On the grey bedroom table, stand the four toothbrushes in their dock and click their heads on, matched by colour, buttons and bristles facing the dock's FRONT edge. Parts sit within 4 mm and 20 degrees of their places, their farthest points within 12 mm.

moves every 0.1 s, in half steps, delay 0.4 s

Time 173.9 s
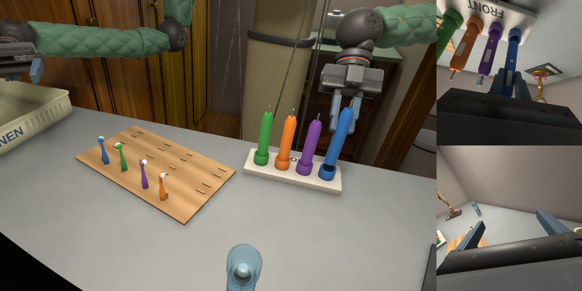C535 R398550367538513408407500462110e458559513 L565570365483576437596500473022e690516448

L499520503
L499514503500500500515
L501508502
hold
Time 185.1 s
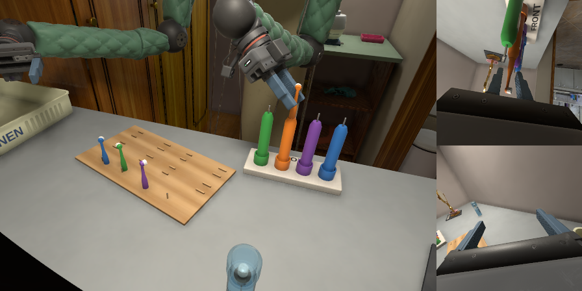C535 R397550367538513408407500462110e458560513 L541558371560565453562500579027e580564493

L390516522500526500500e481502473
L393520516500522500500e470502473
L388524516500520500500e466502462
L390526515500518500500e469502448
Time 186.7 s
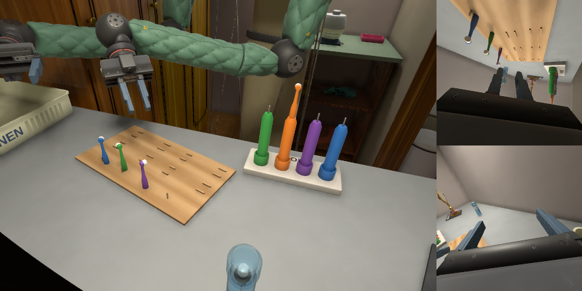C535 R397550367537513408407500462110e458560513 L454574386537562431588499547027e556561459

L476538471
L493520481
hold
hold
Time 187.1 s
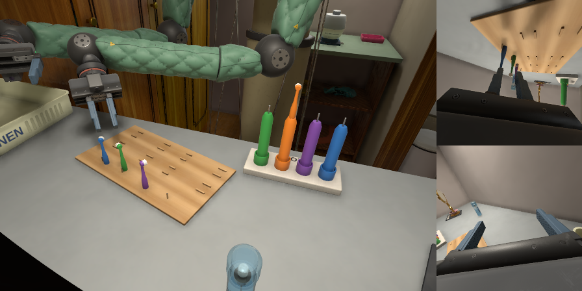C535 R397550367538513408407500462110e458560513 L435585382536562430589499545027e542554443

hold
hold
hold
L504496499
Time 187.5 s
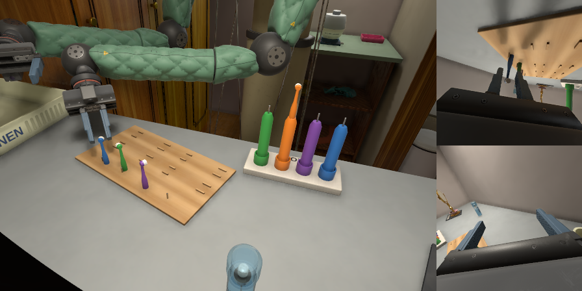C535 R397550367538513408407500462110e458560513 L433589379535562430590500544027e539553441

hold
hold
hold
L506506493
L511516485
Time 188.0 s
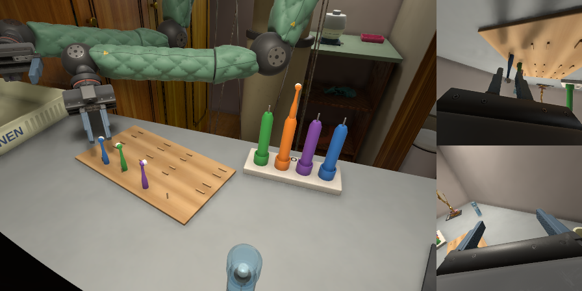C535 R397550367538513408407500462110e458560513 L433589378535562430590500544027e539553441

L513520480
L513516478
L513510480
L512504482
L507500491
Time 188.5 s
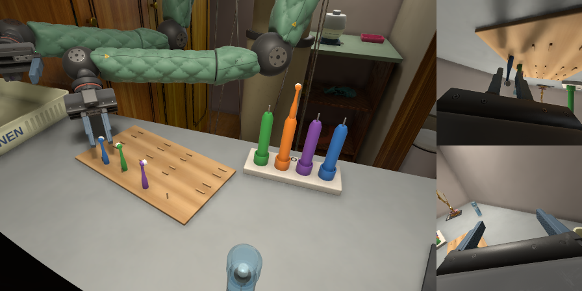C535 R397550367538513408407500462110e458560513 L435592376535562430590500544027e540553440

hold
hold
L503496501500502500473
hold
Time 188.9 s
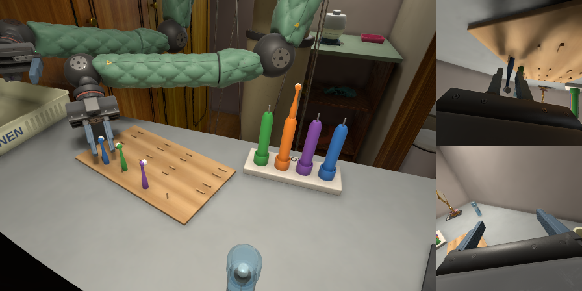C535 R397550367538513408407500462110e458560513 L437594372535562430590500544027e541553439

hold
hold
hold
hold
L503482501
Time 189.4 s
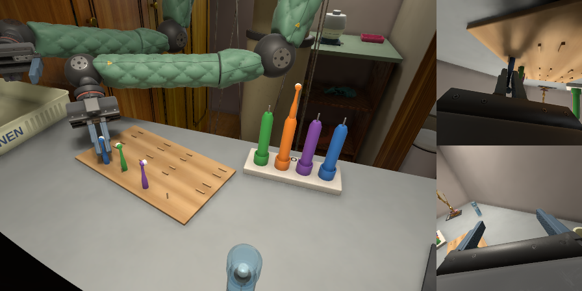C535 R397550367538513408407500462110e458560513 L437594372534562430590499544010e542553438

L503458501
L517434506e508500486
L538420515500502500500e526512507
L563420525500504500500e542528552
L581434531500508500500e550536594
L591448535500510500500e556534615
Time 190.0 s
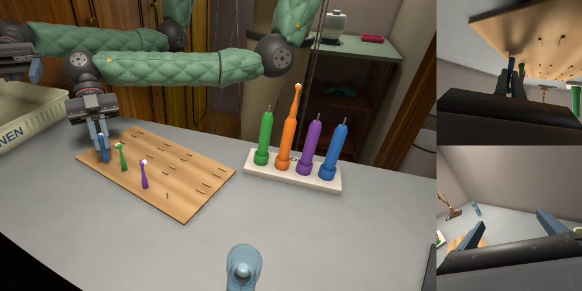C535 R397550367538513408407500462110e458560513 L437590372534563430590499543010e542553438

L597458539497510499500e563528611
L599468538497510499500e566522603
L600474536497510499500e578518577
L603478537499510498500
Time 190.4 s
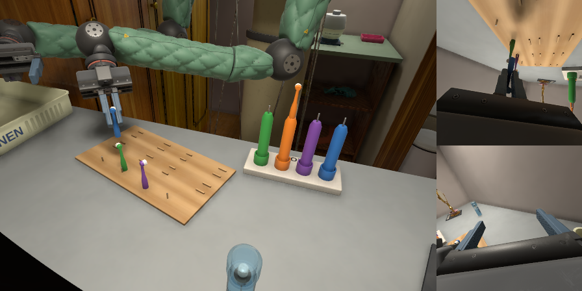C535 R397550367538513408407500462110e458560513 L448575377531564429592500540010e552559448

L604480534499510498500
L603480533499510498500
L603478528500510500500e607502514
L606478523500512500500
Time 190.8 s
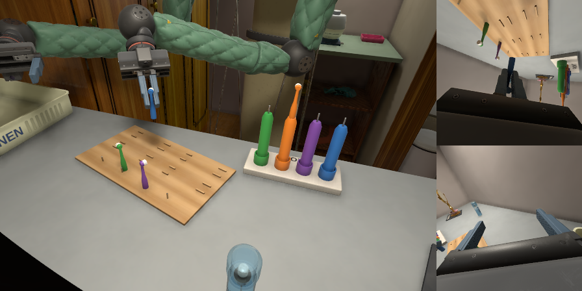C535 R397550367538513408407500462110e458560513 L468568385525563427595500533010e568564470

L608478518500512500500
L605478510499510498500e609486504
L606476501499510498500e613480497
L607476494500510500500e617474491
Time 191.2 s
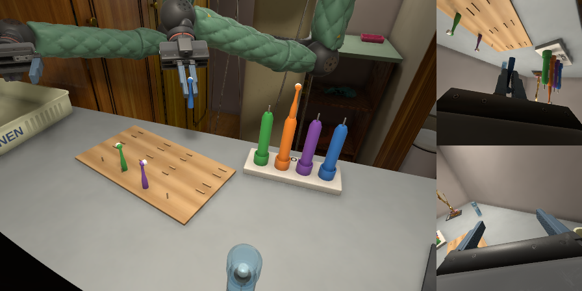C535 R397550367538513408407500462110e458560513 L489564392520563425597500525010e591566476

L606476486500510500500e615470487
L603476477500510500500e615464481
L602474469500510500500e612458473
L600474460500512500500e614450468
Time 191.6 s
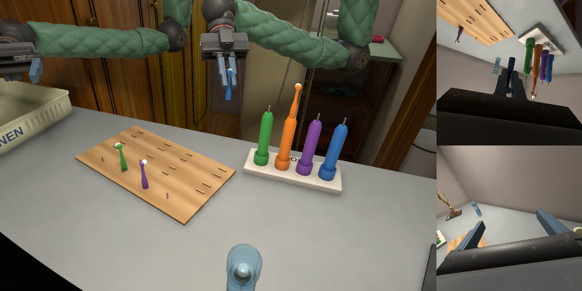C535 R397550367538513408407500462110e458560513 L511559394513563424599499516010e617562478

L594476454500512500500e609446466
L592478449499510498500e607438460
L590480445497510499500e605430456
L582486442498510501500e598428455
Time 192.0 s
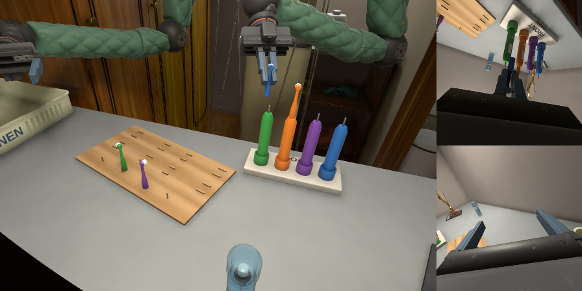C535 R398550367538513408407500462110e458559513 L533554389507563423600500509010e642554475

L573490435500510500500
L554496436500508500500
L531504443500506500500
L513506463
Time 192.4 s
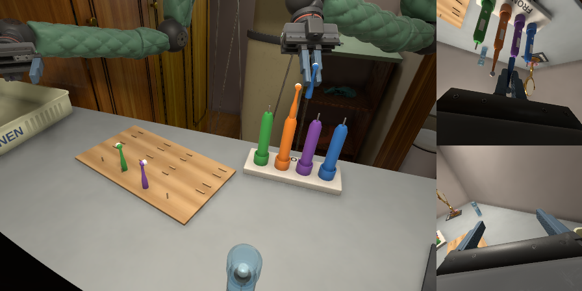C535 R398550367538513408407500462110e458559512 L553550378500563422600499500010e666540468

Le501496480
L500498500
hold
hold
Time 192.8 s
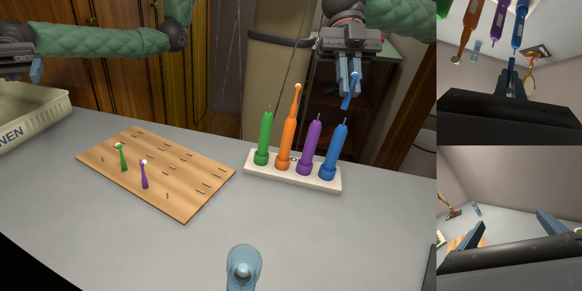C535 R398550367538513408407500462110e458560512 L564550365495563423600500494010e680529460

hold
hold
L496498506
hold
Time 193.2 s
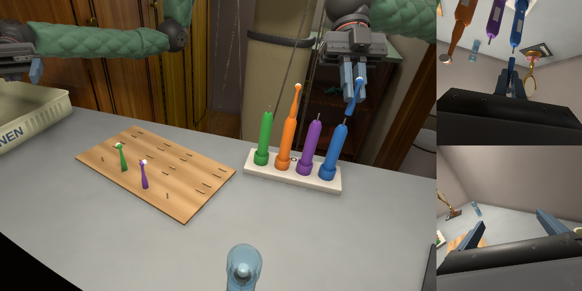C535 R398550367538513408407500462110e458560513 L565551362495563423600500494010e681528458

L498498505
hold
hold
L501502504
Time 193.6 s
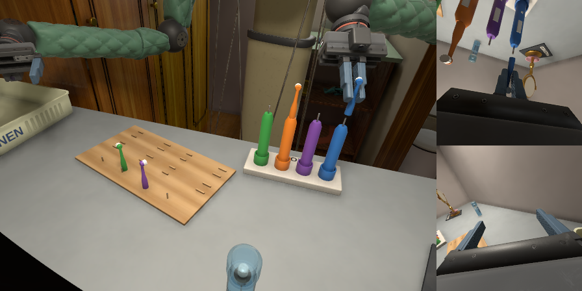C535 R398550367538513408407500462110e458560513 L565551362495563423600500494010e681528458

L501506504497500499500
L500510504
L499514503
L499518503
L499522503
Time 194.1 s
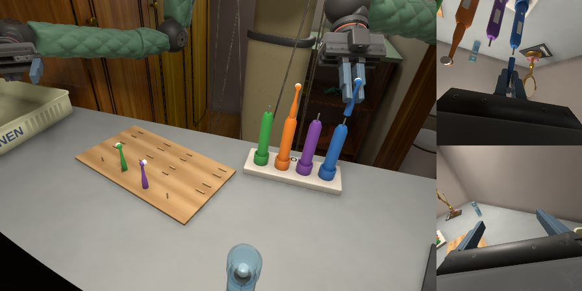C535 R398550367538513408407500462110e458560513 L565552363495563423600500494010e681528459

L501526502
L500530500e497504499
L501524502
L503522501504500500500
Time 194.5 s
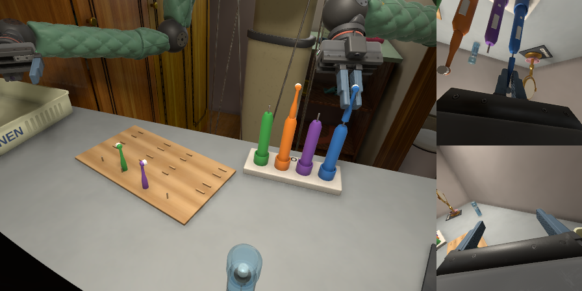C535 R398550367538513408407500462110e458560513 L565555363495562422600499494010e680529460

hold
hold
L500518500
L500520500
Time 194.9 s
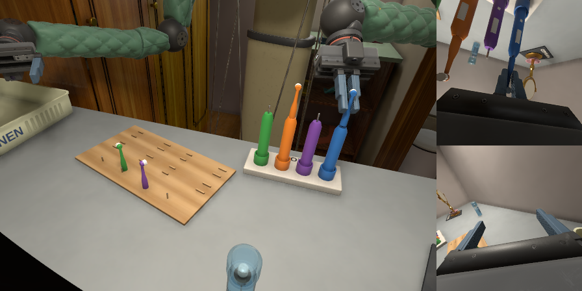C535 R398550367538513408407500462110e458559512 L564557363495560421600500494010e680529462

L501522502
L501524502
hold
L502524499
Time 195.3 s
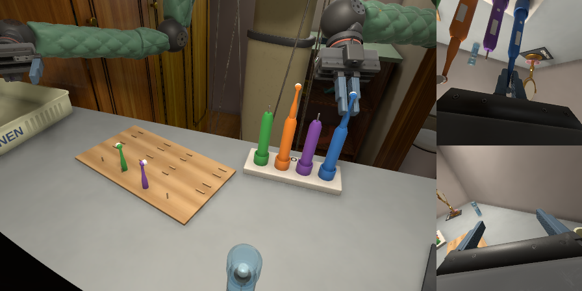C535 R398550367538513408407500462110e458559512 L564558362495561421600500493010e680529462

hold
hold
L503512503
L502502506506500500517
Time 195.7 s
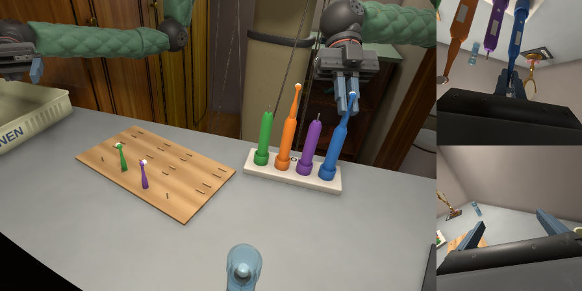C535 R398550367538513408407500462110e458559512 L564558363495560421600500493010e680529462

L501500504
hold
hold
L500492511
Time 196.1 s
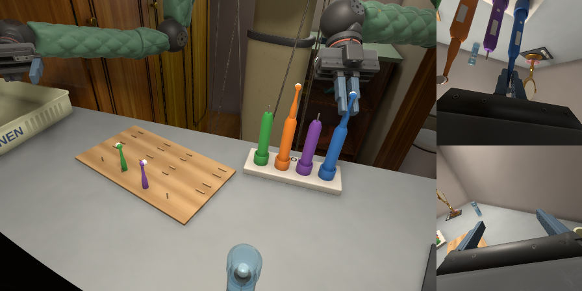C535 R398550367538513408407500462110e458559512 L565558363495561421600500493010e680529462

L499484530
L495476553500498500500e499502520
L471476567500494500500e467532530
L440482571500488500500e421568535
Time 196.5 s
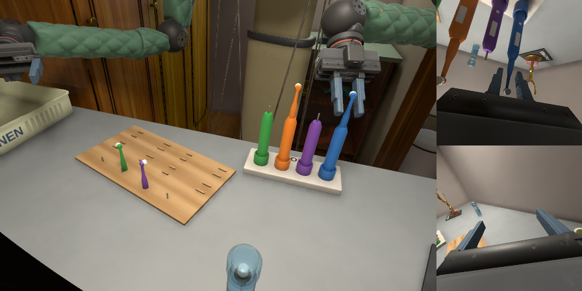C535 R398550367538513408407500462110e458560512 L565558363495563422600500493027e680529462

L411494559500484500500e381594530
L396504541500484500500e359598519
L392514525500484500500e352590511
L391516519500484500500e350578507
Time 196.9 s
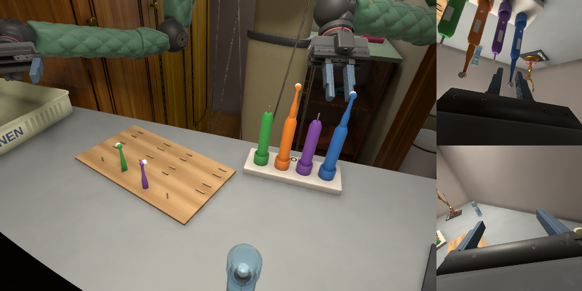C535 R398550367537513408407500462110e458560513 L561555373497563422600500496027e679531467

L392518515500484500500e349566504
L393520512500484500500e354554500
L393520508500484500500e356544499
L393522506500484500500e359534497
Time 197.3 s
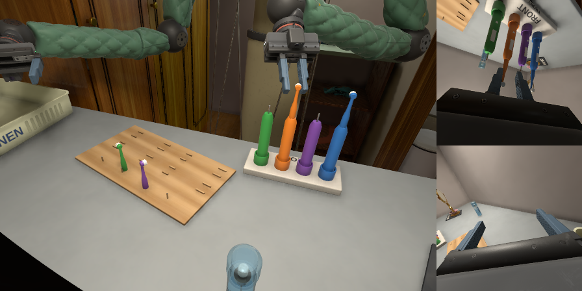C535 R397550367538513408407500462110e458560512 L540556381507563423600500508027e652550472

L392522504500484500500e360526495
L394522503501484502500e366518493
L395524501501484502500e368512492
L397526500500484500500e372504490
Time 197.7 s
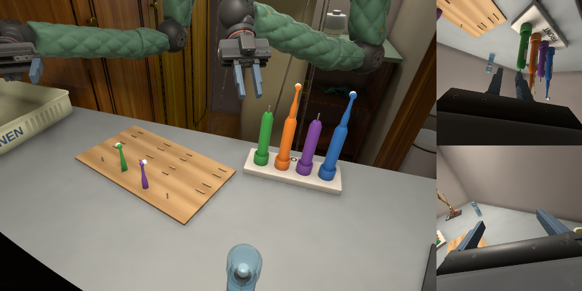C535 R398550367537513408407500462110e458560513 L517561383516563424598499520027e622561474

L396528498500484500500e371498488
L395528496501484502500e373492488
L397530495501484502500e376488486
L397530495501484502500e389482458
